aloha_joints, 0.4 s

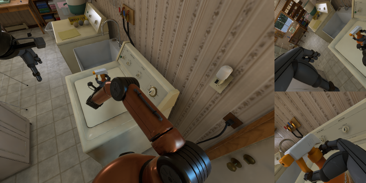R joints -5 82 10 70 41 -81 49, 704 -116 166, 100 0 -9, -1 -100 -8, 54, tips 13 1 104, 21 69 105, 5 67 105, -8 36 47. L joints -22 10 3 95 -39 53 36, 487 104 490, 0 0 -100, -100 0 0, 81, tips 13 10 103, 18 -89 104, 3 -89 105, -11 -90 102. Torso joints 329. Camera 47 -36 762, 55 -30 -78, -48 -88 0
[-0.388, 0.169, 0.046, 1.650, -0.687, 0.926, 0.625, 1.00, 0.013, 0.010, 0.103, 0.018, -0.089, 0.104, 0.003, -0.089, 0.105, -0.011, -0.090, 0.102, -0.079, 1.431, 0.168, 1.230, 0.723, -1.419, 0.858, 0.67, 0.013, 0.001, 0.104, 0.021, 0.069, 0.105, 0.005, 0.067, 0.105, -0.008, 0.036, 0.047, 0.329]

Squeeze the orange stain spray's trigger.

[-0.388, 0.168, 0.046, 1.650, -0.687, 0.926, 0.625, 1.00, 0.013, 0.010, 0.103, 0.018, -0.089, 0.104, 0.003, -0.089, 0.105, -0.011, -0.090, 0.102, -0.083, 1.436, 0.171, 1.226, 0.728, -1.422, 0.856, 1.00, 0.013, -0.016, 0.101, 0.020, 0.091, 0.103, 0.005, 0.094, 0.104, -0.008, 0.033, 0.053, 0.329]
